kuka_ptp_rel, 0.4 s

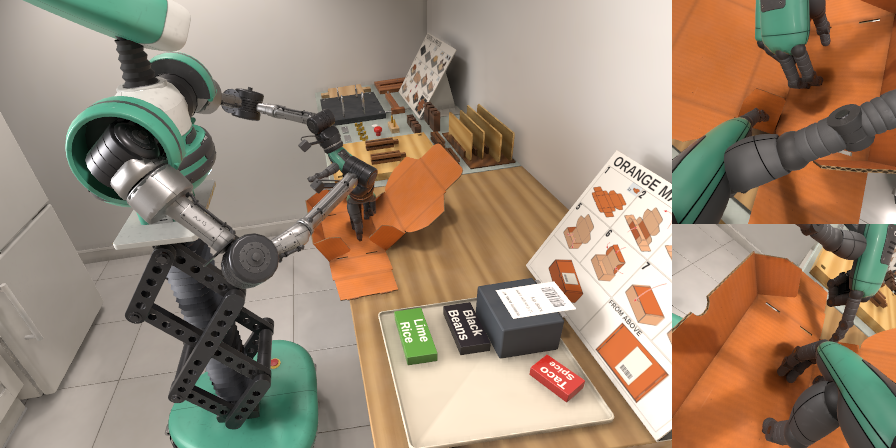R joints 39 21 -47 90 60 -81 -43, 437 -12 902, 0 -14 -99, 2 99 -14, 52, tips 15 13 124, 24 81 125, 7 80 125, -10 40 66, -21 39 60. L joints 43 56 -58 114 57 -67 13, 417 163 922, -17 14 -98, -76 61 22, 72, tips 122 -1 31, 17 -135 104, 5 -40 64, -10 -38 59, -24 -37 54. Torso joints 349. Base. Camera 375 -978 1549, 1 84 -54, 99 -8 -12

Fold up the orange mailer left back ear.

R: GRIP(55.4)
R: SET_index({index_x 0.7, index_y -1.4, index_z 0.3})
L: PTP_REL {A1 -0.06, A2 0.08, A3 0.02, A4 -0.11, A5 0.06, A6 0.13, A7 -0.16}
L: GRIP(78.6)
L: SET_index({index_x 17.5, index_y -8.2, index_z -10.6})
